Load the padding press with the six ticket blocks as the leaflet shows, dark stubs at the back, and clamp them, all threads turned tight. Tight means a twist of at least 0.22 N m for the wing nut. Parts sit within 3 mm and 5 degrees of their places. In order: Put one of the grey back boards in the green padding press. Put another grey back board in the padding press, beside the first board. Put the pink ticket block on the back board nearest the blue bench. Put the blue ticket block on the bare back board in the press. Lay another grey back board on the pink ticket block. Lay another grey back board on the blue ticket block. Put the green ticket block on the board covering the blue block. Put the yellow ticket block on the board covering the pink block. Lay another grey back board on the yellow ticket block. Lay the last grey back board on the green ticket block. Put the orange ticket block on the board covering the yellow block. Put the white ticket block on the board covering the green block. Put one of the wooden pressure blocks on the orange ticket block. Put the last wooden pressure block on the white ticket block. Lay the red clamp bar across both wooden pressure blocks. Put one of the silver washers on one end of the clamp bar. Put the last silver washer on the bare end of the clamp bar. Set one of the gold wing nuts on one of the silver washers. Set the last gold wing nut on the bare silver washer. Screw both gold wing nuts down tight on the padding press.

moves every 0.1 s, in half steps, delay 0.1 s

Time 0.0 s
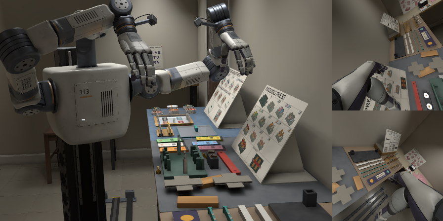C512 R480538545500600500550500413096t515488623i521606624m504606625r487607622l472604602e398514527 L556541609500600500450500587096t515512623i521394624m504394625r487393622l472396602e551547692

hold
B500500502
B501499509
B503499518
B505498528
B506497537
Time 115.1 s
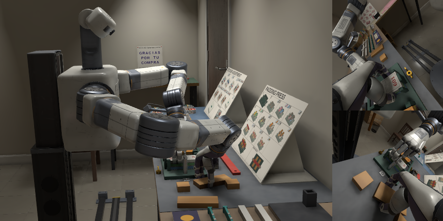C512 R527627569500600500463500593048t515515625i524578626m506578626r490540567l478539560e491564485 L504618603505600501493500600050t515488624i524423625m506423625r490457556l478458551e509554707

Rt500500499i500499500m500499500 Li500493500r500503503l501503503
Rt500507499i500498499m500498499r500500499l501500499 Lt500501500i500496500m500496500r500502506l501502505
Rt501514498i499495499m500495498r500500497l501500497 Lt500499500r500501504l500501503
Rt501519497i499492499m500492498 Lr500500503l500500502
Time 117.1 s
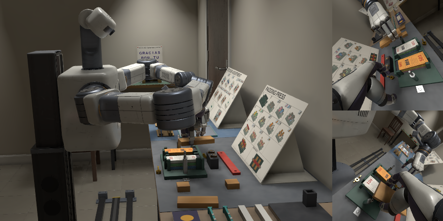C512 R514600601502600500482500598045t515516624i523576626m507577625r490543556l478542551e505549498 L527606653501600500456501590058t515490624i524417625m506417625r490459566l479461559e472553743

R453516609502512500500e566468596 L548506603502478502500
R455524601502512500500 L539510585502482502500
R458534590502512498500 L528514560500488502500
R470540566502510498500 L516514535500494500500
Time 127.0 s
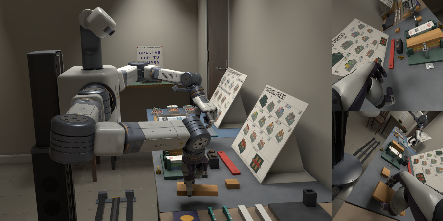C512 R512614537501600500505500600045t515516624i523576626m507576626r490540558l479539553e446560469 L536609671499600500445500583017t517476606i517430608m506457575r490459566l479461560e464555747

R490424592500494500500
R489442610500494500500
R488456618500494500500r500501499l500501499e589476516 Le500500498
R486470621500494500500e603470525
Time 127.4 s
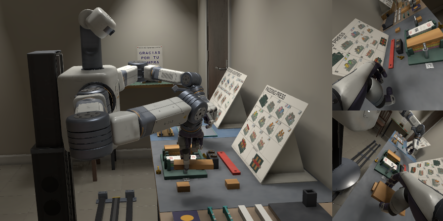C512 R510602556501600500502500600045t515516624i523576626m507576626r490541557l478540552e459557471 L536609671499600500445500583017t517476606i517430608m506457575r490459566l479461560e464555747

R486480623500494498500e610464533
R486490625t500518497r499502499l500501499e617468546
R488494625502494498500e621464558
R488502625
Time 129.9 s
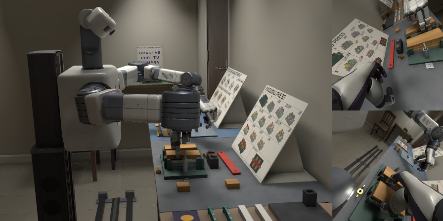C512 R505614604499600501494499600045t515516624i524576625m506576625r490543556l478542550e506552498 L536609671499600500445500583017t517476606i517430608m506457575r490459566l479461560e464555747

R498504500500500496500
hold
R498502500500500498500
hold
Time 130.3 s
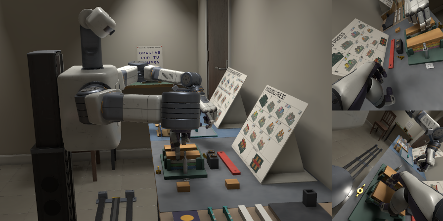C512 R505614604501600501494499600045t515516624i524576625m506576625r490543556l478542550e506552498 L536609671499600500445500583017t517476606i517430608m506457575r490459566l479461560e464555747

hold
R500500500
Rt501514498i499494499m500493498
Rt500505500i500498500m500498500
Rt500499500i500501500m500501500
Rt500497500i500503500m500503500
Rt500495500i500505500m500505500
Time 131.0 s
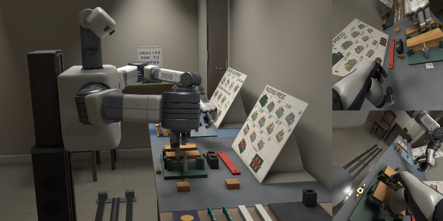C512 R505615604502600501494499600048t515514624i524577625m506577625r490543556l478542550e506552498 L536609671499600500445500583017t517476606i517430608m506457575r490459566l479461560e464555747

Rt500495500i500506500m500506500r500498504l501498504
Rt500497500r500499504l500499503
Rr500498507l501498506
R500498500r500500504l500499503
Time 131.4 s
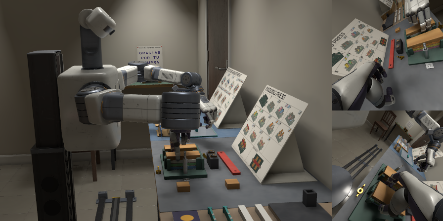C512 R505615604502600501494499600058t514510624i524583625m506583625r490542559l478540554e506552498 L536609671499600500445500583017t517476606i517430608m506457575r490459566l479461560e464555747

R500486500r500500504l501498503
R502470500r500500502l501499503
R510462503500512500500r500500502l501500502e496470502
R520462505500524500500r500500502e496470500
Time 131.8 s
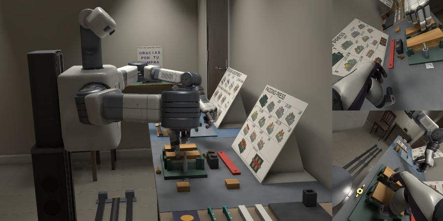C512 R505611604502600501494499600059t514510624i524583625m506583625r490541564l479538558e505550498 L536609671499600500445500583017t517476606i517430608m506457575r490459566l479461560e464555747

R533472512500536500500l500501501e503476508
R545480515500540502500r500499501l500500501e509484515
R553488517500542502500
R553494517500542500500
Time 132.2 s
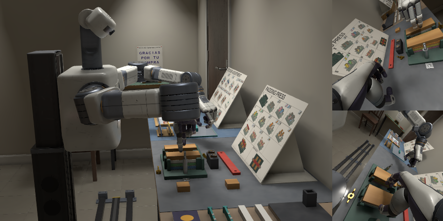C512 R512606606501600501517499599059t514510624i524583625m506583625r490541566l479539559e506546500 L536609671500600500445500583017t517476606i517430608m506457575r490459566l479461560e464555747

R553498517500544500500
R553500517500544500500
R555500518500544500500
R555500518500542500500
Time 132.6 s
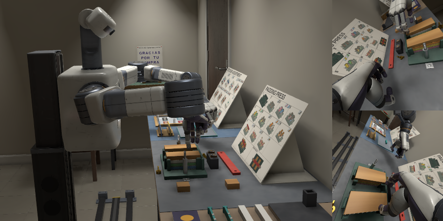C512 R522606609501600500544499590059t515510624i524583625m506583625r490540566l479539559e510545505 L536609671499600500445500583017t517476606i517430608m506457575r490459566l479461560e464555747

R555502518500542500500
R553504517500542500500e524496538
R553504517500542498500
R553504517500544498500
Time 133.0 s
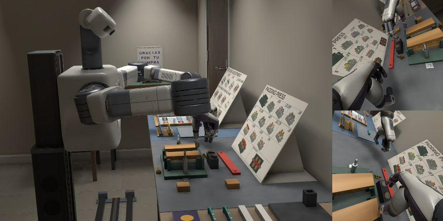C512 R532606612500600500567500575059t515510624i524583625m506583625r490540566l479539559e514545512 L536609671499600500445500583017t517476606i517430608m506457575r490459566l479461560e464555747

R553506519500544500500
R553510517500542500500
R553512517500542500500
R551516517500542500500e521502547
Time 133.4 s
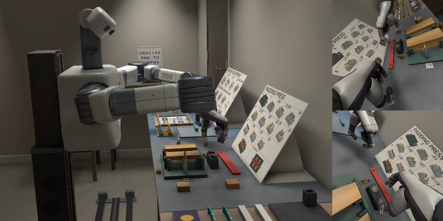C512 R542608616500600500585500553059t515510624i524583625m506584625r490540566l479539559e519546520 L536609671499600500445500583017t517476606i517430608m506457575r490459566l479461560e464555747

R551518517500544500500 Le502494498
R547524515500542500500
R539528513500540500500
R527536510500536500500
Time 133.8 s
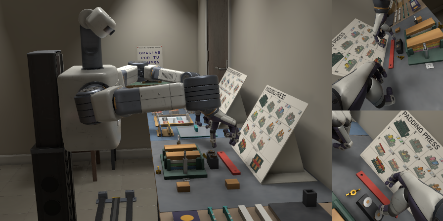C512 R551611619500600501596500528059t515510624i524583625m506584625r490540566l479539559e523548530 L536609671500600500445500583017t517476606i517430608m506457575r490459566l479461560e464554747

R518532505500528500500
R508524503500518500500
R504514500
R500510500500504498500
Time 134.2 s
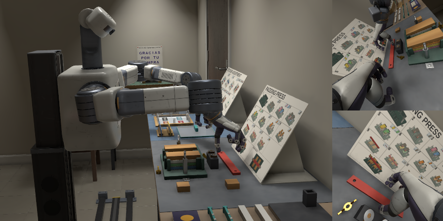C512 R554617620500600501599500511059t515510624i524583625m506584625r490540566l479539559e524551535 L536609671499600500445500583017t517476606i517430608m506457575r490459566l479461560e464554747

hold
hold
hold
hold
hold
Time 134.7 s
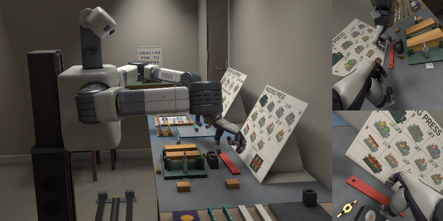C512 R554618620500600501599500510059t515510624i524583625m506584625r490540566l479539559e524552535 L536609671499600500445500583017t517476606i517430608m506457575r490459566l479461560e464554747

hold
R500506500t500511500i500495500m500490500
R500514500
R500520500498500502500t500505500i500495500m500495500
R500520500t500503500i500495500m500497500
R500520500i500495500
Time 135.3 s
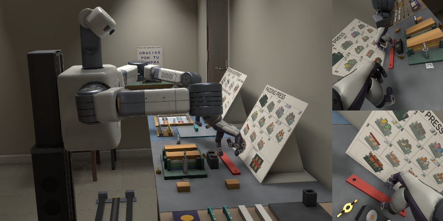C512 R554621620500600500599500510044t515518624i524577625m506575625r490540566l479539559e525553535 L536609671499600500445500583017t517476606i517430608m506457575r490459566l479461560e464554747

R498520500t501503500i499498500
R498520500t501514497i499494499m500493498r500500498l500501498
R500520500t501505499i499497500m500497499r501500500l501500500
R500520500t500498500i500499500m500501500r500500501
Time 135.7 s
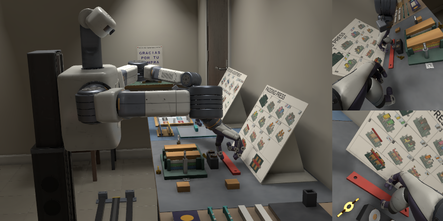C512 R554624620500600500599500510028t515528623i523571625m506569624r490540565l478539558e525556536 L536609671499600500445500583017t517476606i517430608m506457575r490459566l479461560e464554747

R500518500l500500501
R500514500
R500510500
hold
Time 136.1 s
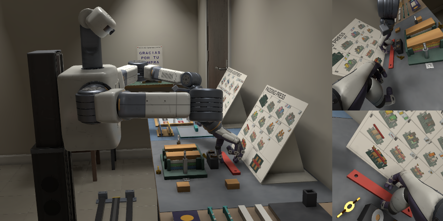C512 R554627620500600500599500510037t515521624i523573625m506573625r490540566l478539559e525557536 L536609671499600500445500583017t517476606i517430608m506457575r490459566l479461560e464554747

R500502500
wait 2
Rt500505500i500496500m500496500
hold
Ri500496500m500496500
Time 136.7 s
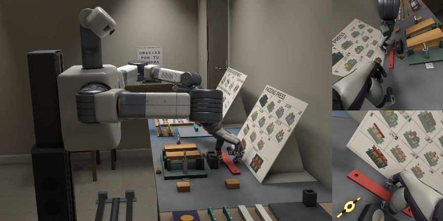C512 R554627620500600500599500510032t515524624i523570625m506570625r490540566l478539559e525558536 L536609671499600500445500583017t517476606i517430608m506457575r490459566l479461560e464554747

Rt500499500i500496500m500496500
Ri500496500m500496500
Ri500496500m500496500
Ri500496500m500496500
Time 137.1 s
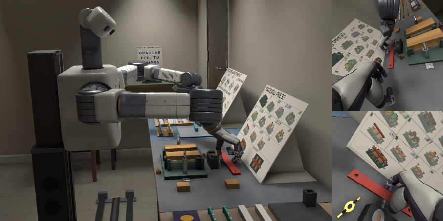C512 R554627620500600500599500510028t515523624i523566625m506566625r490540566l478539559e525558536 L536609671499600500445500583017t517476606i517430608m506457575r490459566l479461560e464554747

Ri500495500m500495500
Ri500495500m500501500
Rt501510499i500497499m500497499r500500499
Rt502520496i499494498m500493497r500500497l501500497
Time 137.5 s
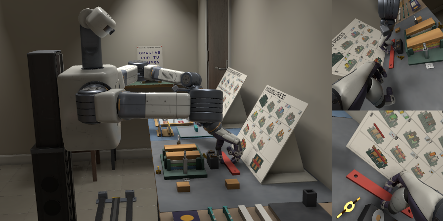C512 R554627620500600500599500510026t515522624i524562626m506564625r490540566l478539559e525558536 L536609671499600500445500583017t517476606i517430608m506457575r490459566l479461560e464554747

Rt502528492i498490496m499489495
R500496500t502525492i498489496r500500497
R500490500t502526492i498486496m499487495r500500497l501501498e500488502
R500476500i498486495l501501498e498478496
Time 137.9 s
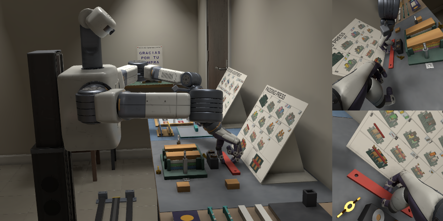C512 R554627620500600500599500510023t515526624i523563625m506563625r490540562l479539556e525557536 L536609671499600500445500583017t517476606i517430608m506457575r490459566l479461560e464554747

R500462500r500500497l500500498 Le500500500
R496444500r500500497l500500498
R492422499
R478416499500502500500r500501497l500501498
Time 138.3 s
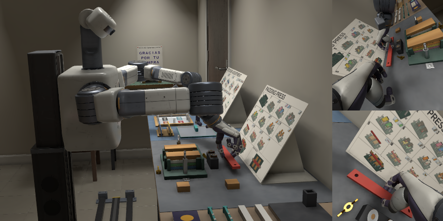C512 R554617620500600500599500510022t515525624i523563625m506563625r490540559l479540554e524551535 L536609671499600500445500583017t517476606i517430608m506457575r490459566l479461560e464554747

R460416495
R440428494500502500500
R424442491i499487496r500501499l500501499
R414458491500502500500e492466497
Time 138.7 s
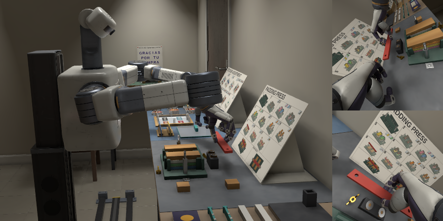C512 R544604619500600500600500509022t515525624i523563625m506563625r490541557l478541552e523543533 L536609671499600500445500583017t517476606i517430608m506457575r490459566l479461560e464554747

R408474490e496474502
R404484490t502526491r500501499e497478512
R402492492500502502500e501484518
R404496490e503488522
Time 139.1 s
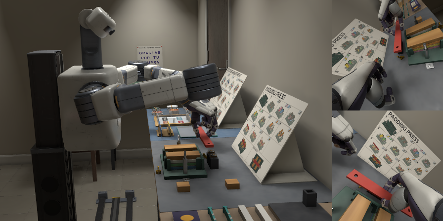C512 R526600617500600500600500508022t515525624i524563626m506563625r490542556l478542551e522539534 L536609671499600500445500583017t517476606i517430608m506457575r490459566l479461560e464555747

R408498490e502488530
R424504491
R450510495500502500500
R476514498
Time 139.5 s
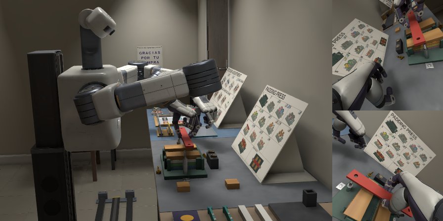C512 R512600615500600501600500507022t515526624i524563626m506563625r490542556l478542551e523538539 L536609671499600500445500583017t517476606i517430608m506457575r490459566l479461560e464555747

R492512499
hold
hold
hold
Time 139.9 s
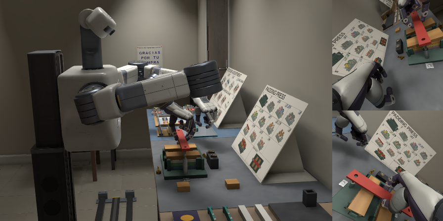C512 R511602615500600501600500506022t515526624i524563626m506563625r490542556l478542551e523539540 L536609671499600500445500583017t517476606i517430608m506457575r490459566l479461560e464555747

R498502500498500500500
R496506500498502498500
R496508500
R498506500
R500504500
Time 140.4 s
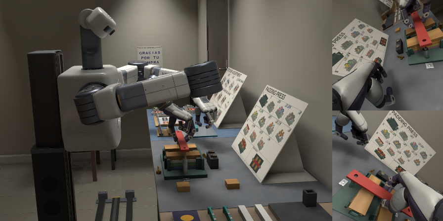C512 R510603615501600500600499506022t515526624i524563626m506563625r490542556l478542551e524539542 L536609671499600500445500583017t517476606i517430608m506457575r490459566l479461560e464555747

R500506500
R500506500
R500506500
hold
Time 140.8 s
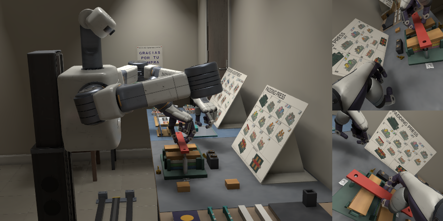C512 R510604615501600500600499506022t515526624i524563626m506563625r490542556l478542551e524540542 L536609671499600500445500583017t517476606i517430608m506457575r490459566l479461560e464555747

hold
hold
R500504500
R502510500498500498500
R502518502
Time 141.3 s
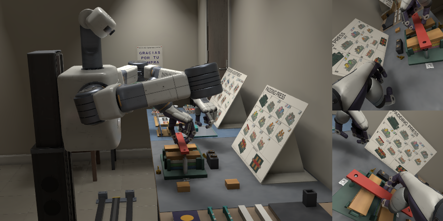C512 R511606615501600500600499506022t515526624i524563626m506563625r490542556l478542551e524541543 L536609671499600500445500583017t517476606i517430608m506457575r490459566l479461560e464555747

R500522502
R498520500
R500516500
R500512500
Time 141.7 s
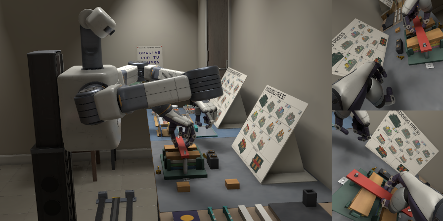C512 R511609615502600499600498506022t515526624i524563626m506563625r490542556l478542551e525543544 L536609671499600500445500583017t517476606i517430608m506457575r490459566l479461560e464555747

R500510500
R500506500
hold
hold
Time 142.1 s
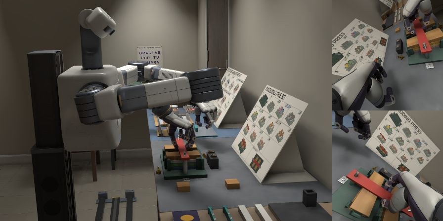C512 R511611615502600499600498506024t515524624i524563626m506563626r490542556l478542551e525544544 L536609671499600500445500583017t517476606i517430608m506457575r490459566l479461560e464555747

R500502500t502513497i499493498m500493498
Rt500500501i500499500m500499500
Rt500498500i500502500m500502500
Rt500497500i500504500m500504500
Rt500493499i500511499m500510499r500499502l500499501
Rm500509500r500497503l500498504
Rt500498500i500506500m500506500r500498506l500499503
